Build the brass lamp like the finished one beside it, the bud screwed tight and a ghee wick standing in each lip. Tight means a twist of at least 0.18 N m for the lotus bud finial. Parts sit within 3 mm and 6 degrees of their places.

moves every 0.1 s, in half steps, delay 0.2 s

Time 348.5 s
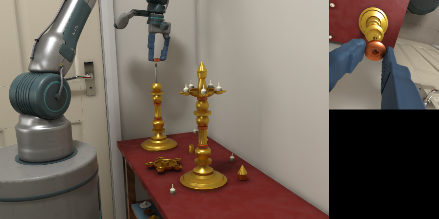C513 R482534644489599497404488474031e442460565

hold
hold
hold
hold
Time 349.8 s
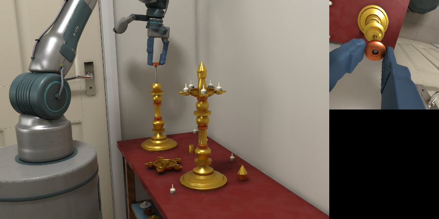C513 R482538645489599496404488474031e442461566

hold
R497518496
R497542496
R499570497
R499578497
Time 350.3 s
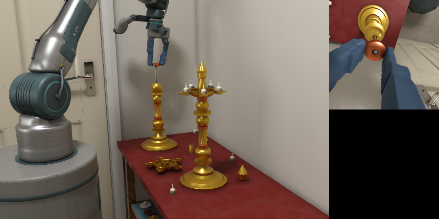C513 R482540645489599497404488474031e442461567

R499566497
R497540496503500499510
R497514496503500499508
R497502496
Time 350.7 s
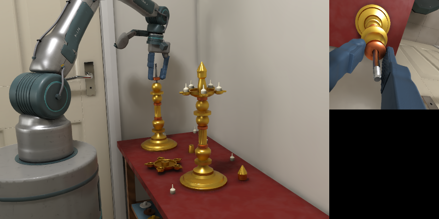C513 R482554645489599496404488474031e444464569

hold
hold
hold
R497476496500500500525
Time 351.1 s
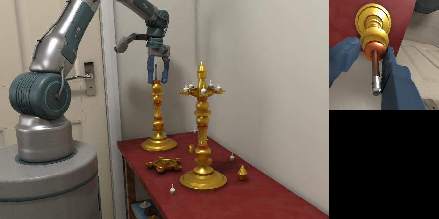C513 R482556645489599497404488474039e444463569

R495450496
R495416496
R495396496
R497402496500502500500
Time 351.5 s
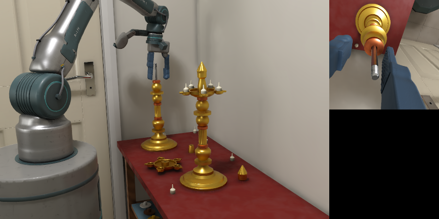C513 R481550645489599497404488474061e443462568

R499426488500504500500
R508464461498508499500
R515496432496514498500
R521528401493522497500
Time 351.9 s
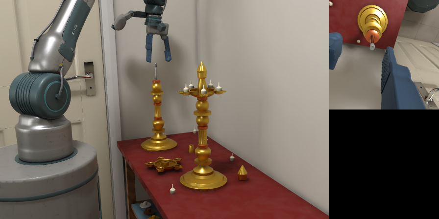C513 R481533644489599498404489476064e441459565

R520550390494526495500
R518574393494530495500
R515590405495532496500
R508608424495532496500
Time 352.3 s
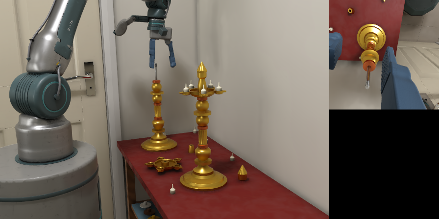C513 R486542622491600495401491494064e439452552

R501618438497532496500
R495624451497532496500
R491624455500534496500
R488624456503534495500
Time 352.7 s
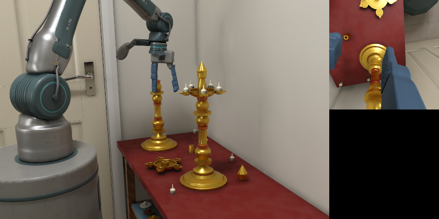C513 R487566609492600495402493517064e441452550

R487620449503534495500
R488616438503534495500
R489612432503532495500
R491604431503530495500
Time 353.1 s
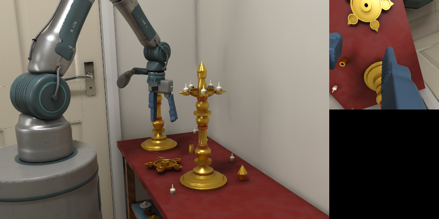C513 R485592600494600498409496540064e447456554

R496596440503526495500
R500574460503520495500
R499550479503512495500
R498522495502506496500
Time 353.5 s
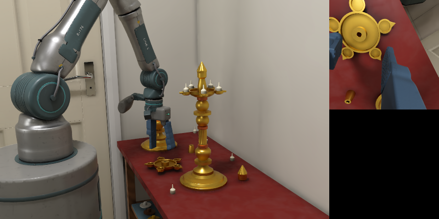C513 R484612588497600500418498556064e456463558

hold
hold
hold
hold
hold
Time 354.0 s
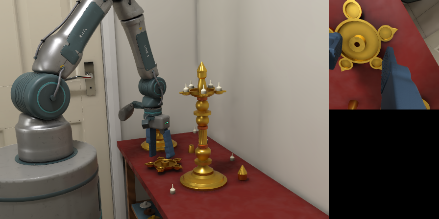C513 R484615588499600501419499559064e457464559

R501498498
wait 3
R498516499
R501532498
R501540498
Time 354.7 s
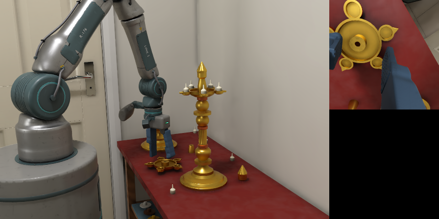C513 R484615588499600501419499559064e458465560

R499530497502500501476
R499516497
hold
hold
